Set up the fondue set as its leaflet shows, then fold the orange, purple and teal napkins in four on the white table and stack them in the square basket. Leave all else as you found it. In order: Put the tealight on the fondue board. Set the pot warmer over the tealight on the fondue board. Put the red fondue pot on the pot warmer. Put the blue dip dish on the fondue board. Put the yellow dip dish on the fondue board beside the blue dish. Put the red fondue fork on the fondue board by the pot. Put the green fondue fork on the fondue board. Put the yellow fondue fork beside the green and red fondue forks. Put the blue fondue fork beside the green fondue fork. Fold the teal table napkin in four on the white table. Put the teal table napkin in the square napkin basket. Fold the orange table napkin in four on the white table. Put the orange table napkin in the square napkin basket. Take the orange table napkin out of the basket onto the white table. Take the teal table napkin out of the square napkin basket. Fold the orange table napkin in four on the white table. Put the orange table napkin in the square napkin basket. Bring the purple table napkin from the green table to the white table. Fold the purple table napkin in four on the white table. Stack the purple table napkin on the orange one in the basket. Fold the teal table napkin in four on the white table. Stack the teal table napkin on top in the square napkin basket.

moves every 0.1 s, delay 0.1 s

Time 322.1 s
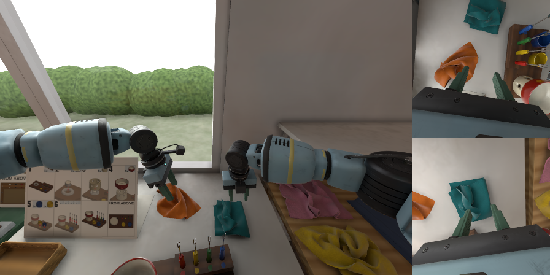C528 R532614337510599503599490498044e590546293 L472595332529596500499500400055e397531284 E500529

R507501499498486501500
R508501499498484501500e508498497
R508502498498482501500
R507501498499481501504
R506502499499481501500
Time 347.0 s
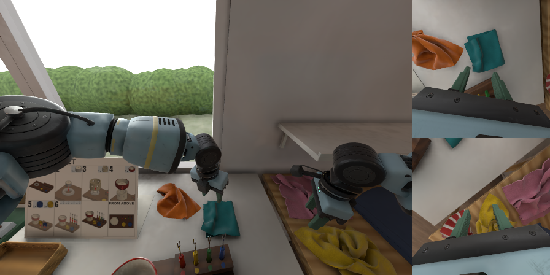C528 R578598309500599510540491591050e638541253 L506601331512599512585496448049e436522293 E500529

R515498485500505501500 L523522501500482502500
R515498485500505500500 L523525501500482502500e538514500
R514499485500505500500 L523528502500482502500e538519499
R514499485499505501500 L524529502500483502500e534528499
R513499485499504501500 L523528502500484502500e529536499
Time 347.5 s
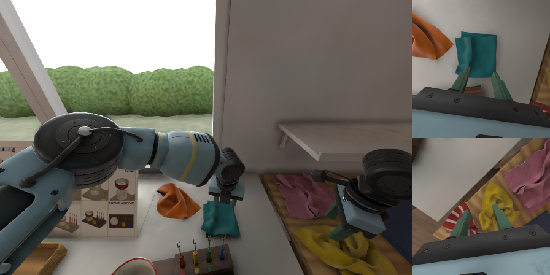C528 R587596300500599511549491587050e643542241 L520614331503599513598500482049e455529294 E500529

R509500488500503500500 L518522502500487502500e520534498
R506500492500502500500 L511515501500491501500
R503500496 L505507500
hold
L500500501
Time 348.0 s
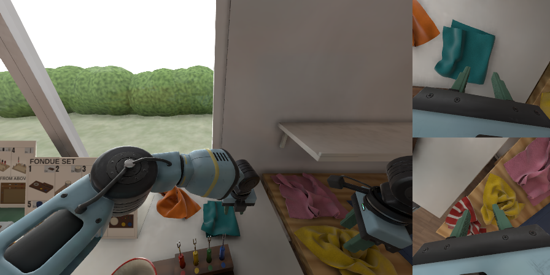C528 R592596295500599510554492584050e645544234 L527624332497599512600502503049e465543293 E500529

hold
hold
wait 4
L501504500
L501509500
L501514500
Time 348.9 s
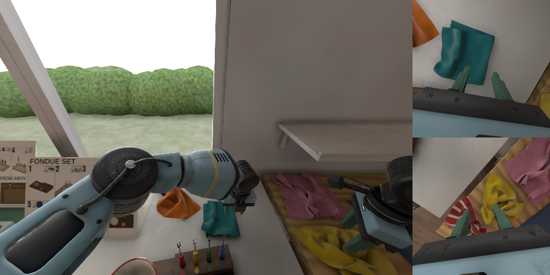C528 R592596295500600510554492584050e645544234 L528625332498599512600502503049e465543293 E500529

L501516500500500499500
L501517500
L500518501e499518500
L501517501
L501517501
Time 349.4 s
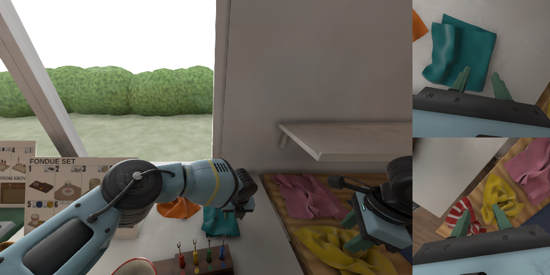C528 R592596295500600510554492584050e645544234 L528634332498599512600501503049e466550292 E500529

R500499500 L501512501500500499500
L500509500
hold
hold
hold
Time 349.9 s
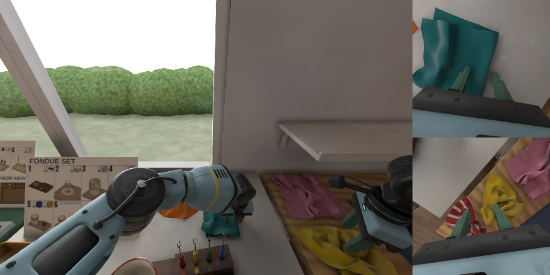C528 R592595295500600510554492584050e645544234 L528639333499599512600501503049e466555292 E500529

L500501500
L500501500500500500493
hold
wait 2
L500500500500500500492
hold
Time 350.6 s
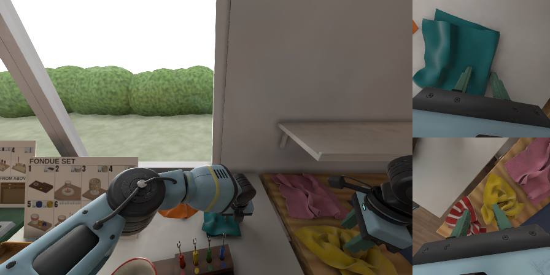C528 R592595295500600510554492584050e645544234 L528639333499599512600501503035e467555292 E500529

hold
hold
L500501500500500500493
hold
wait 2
L501501500500500500493
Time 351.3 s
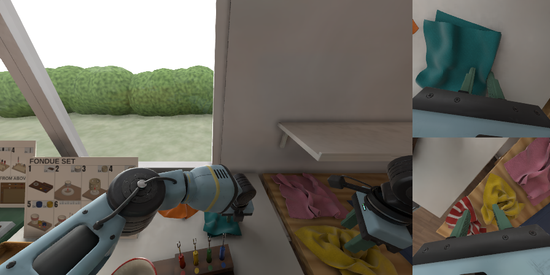C528 R592595295500600510554492584050e645544234 L528639333499599512600501503027e467555292 E500529

hold
hold
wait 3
L500500500500500499493
hold
hold
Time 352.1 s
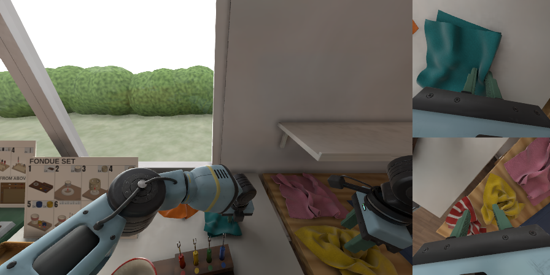C528 R592595295500600510554492584050e645544234 L528639333499599512600501503020e467555292 E500529

hold
L500501500500500500493
L500501500500500500493
hold
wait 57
L498495500
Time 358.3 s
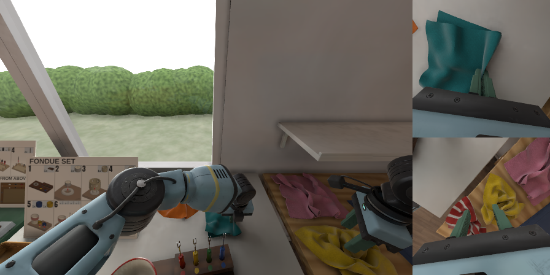C528 R592595295500600510554492584050e645544234 L528639332499599512600500503004e466555292 E500529

L497488500
L495480501
L493477500
L492476501
L491477500
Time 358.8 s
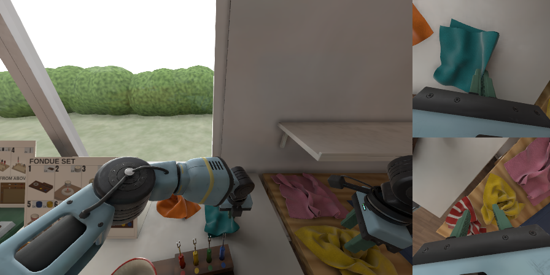C528 R592595295500600510554492584050e645544234 L526630333499599512600500503004e462550293 E500529

L491477500e488479502
L490477500
L489477500
L488478500
L487477500
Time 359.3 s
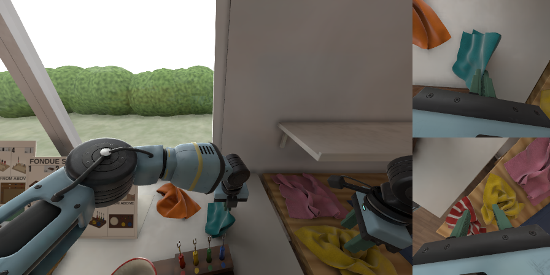C528 R592596295500600510554492584050e645544234 L520618333500599512600500503004e455540295 E500529

L488478500
L489478499
L489478499500500501500
L489477498e490482498
L489477498
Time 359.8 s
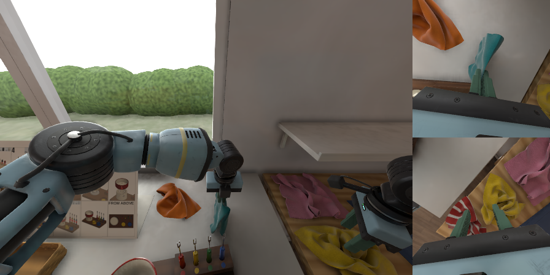C528 R592596295500600510554492584050e645544234 L514606332499599512600501503004e447532295 E500529

L489477498
L489477498
L490477498
L490477498
L490478498
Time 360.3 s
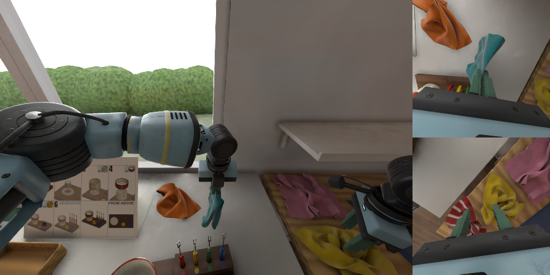C528 R592595295500600510554492584050e645544233 L508593331499599512600501502004e441524294 E500529

L490478497e490485495
L492483498
L495489498
L498495499
hold
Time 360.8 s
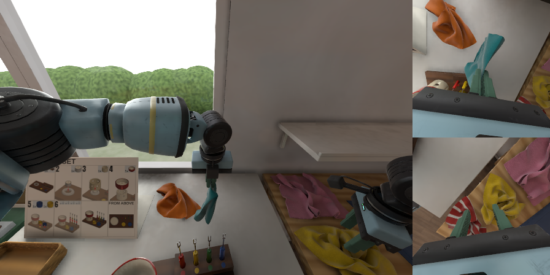C528 R592596295500600510554492584050e645544234 L504585330499599512600501502004e436518292 E500529

hold
hold
hold
hold
hold
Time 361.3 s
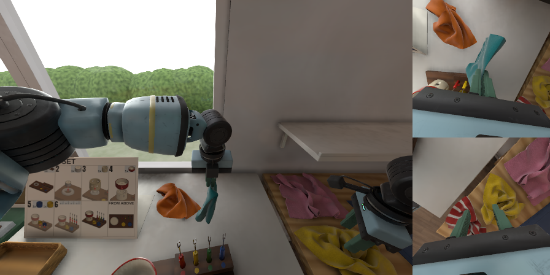C528 R592596295500600510554492584050e645544234 L504584330499599512600501502004e436518292 E500529

hold
hold
hold
hold
hold
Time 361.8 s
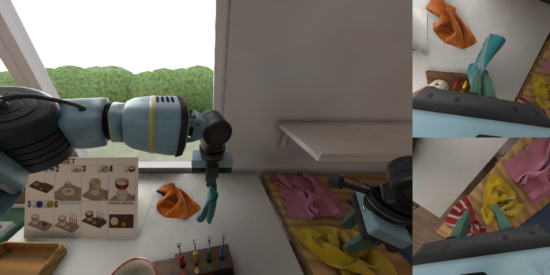C528 R592596295500600510554492584050e645544234 L504584330499599512600501502004e436518292 E500529

hold
hold
hold
hold
hold
hold
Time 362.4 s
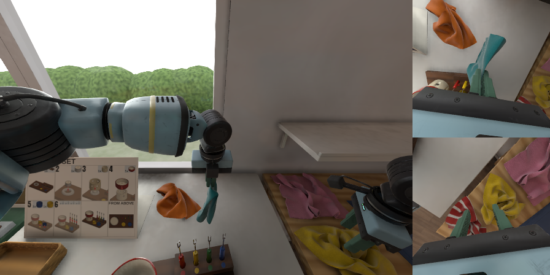C528 R592596295500600510554492584050e645544234 L504584330499599512600501502004e436518292 E500529

hold
hold
L495493498
L489486497
L483480496499501500500
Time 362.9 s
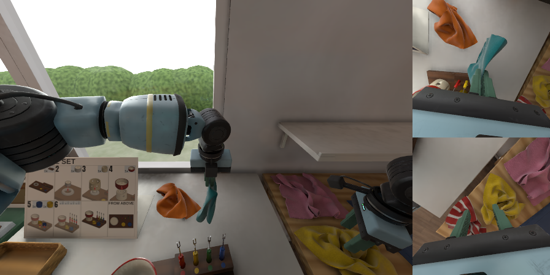C528 R592596295500600510554492584050e645544234 L503582329499599512600501503004e435517291 E500529

L480478494
L477477493499501499500
L475479493e474488490
L473484492499501500500e475490490
L471489492e472494490
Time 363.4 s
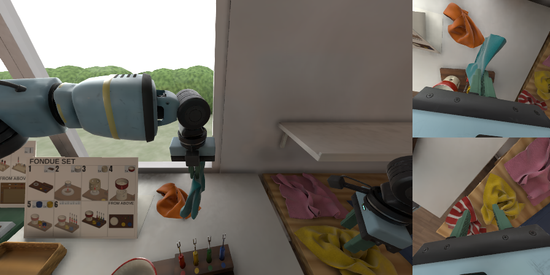C528 R592596295500600510554492584050e645544233 L491571326500599511600500501004e423512288 E500529

L469492492499501500500e470496489
L467495492
L467497492
L468497492
L468498492
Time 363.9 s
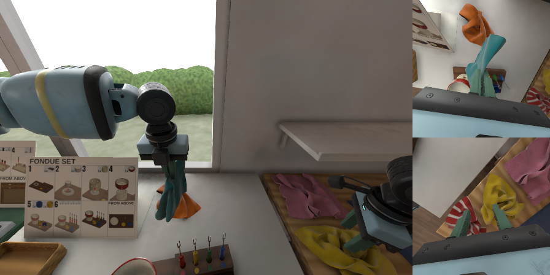C528 R592596295500600510554492584050e645544234 L474568321500599510600500500004e407510282 E500529

L467498492
L467498492e473501483
L468498492e474501482
L468499492e475503482
L469500492
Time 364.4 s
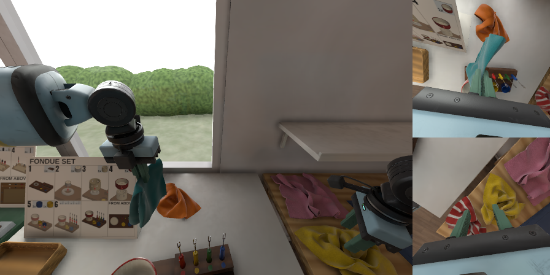C528 R592596295500600510554492584050e645544234 L456567317500599510600500500004e392512273 E500529

L476499494
L484500496
L492500498
hold
hold
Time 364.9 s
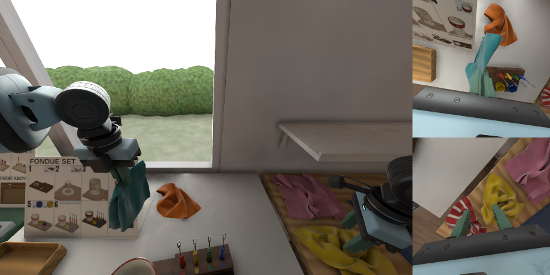C528 R592596295500600510554492584050e645544234 L447567314500599510600500500004e383514267 E500529

hold
hold
hold
hold
hold
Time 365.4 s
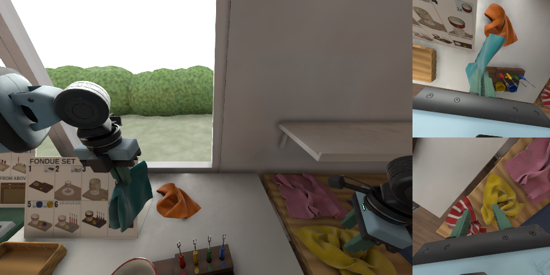C528 R592596295500600510554492584050e645544234 L447567315500600510600500500004e383514267 E500529

hold
hold
hold
hold
hold
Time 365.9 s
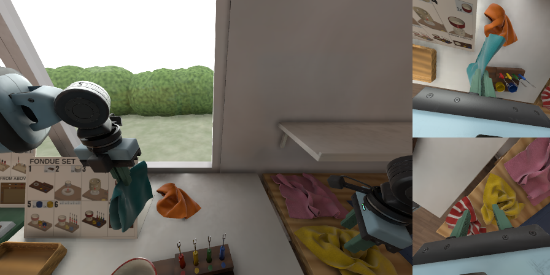C528 R592596295500600510554492584050e645544234 L447567315500600510600500500004e383514267 E500529

hold
hold
hold
hold
hold
L491500497
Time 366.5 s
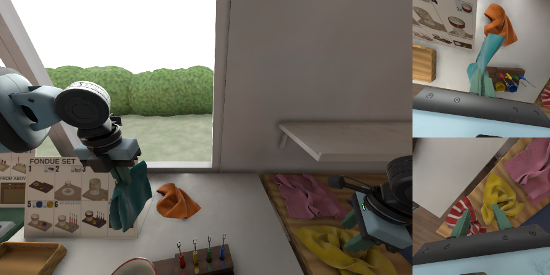C528 R592596295500600510554492584050e645544234 L447567315500600510600500500004e383514267 E500529

L481500493
L472501489499500500500
L467501486
L465502486499500500500
L464503486498500500500e477513473
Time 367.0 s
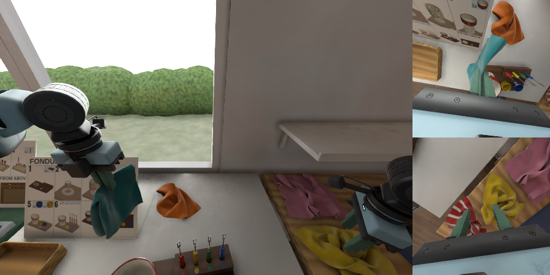C528 R592596295500600510554492584050e645544234 L436567310500600509600500500004e375518259 E500529

L464504486e480512473
L464504486
L464504487499500500500
L464505487498500501500
L465506487
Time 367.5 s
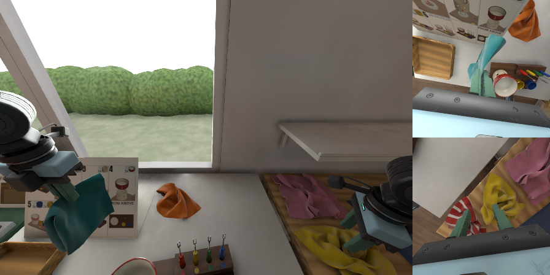C528 R592596295500600510554492584050e645544234 L419569304500600508600500500004e363527245 E500529

L465506488499500500500
L465506488498500500500
L464507488
L464509488
L465510489499500500500
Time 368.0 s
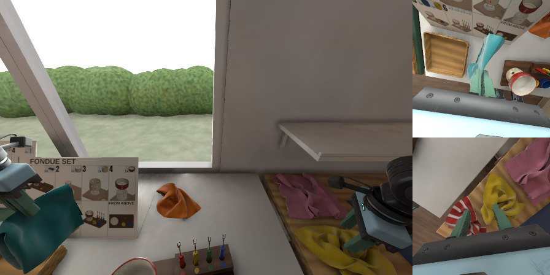C528 R592596295500600510554492584050e645544234 L397573296500600505600500499004e357537231 E500529

L466512489
L466514490499500501500
L466515490498500501500
L466515491
L467516492499500500500
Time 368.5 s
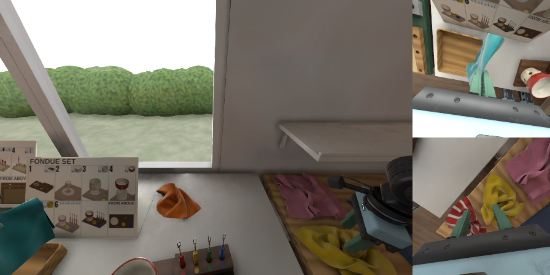C528 R592596295500600510554492584050e645544234 L379580290500600502600500499004e355546219 E500529

L467518492
L468518492499500500500
L469518492
L476514494e501508492
L485509497e501507497
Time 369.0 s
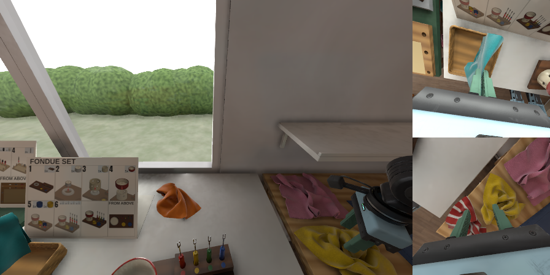C528 R592596295500600510554492584050e645544234 L361589286500600501600500499004e355551211 E500529

L492504499499499501500
hold
L500501500500500500500
hold
hold
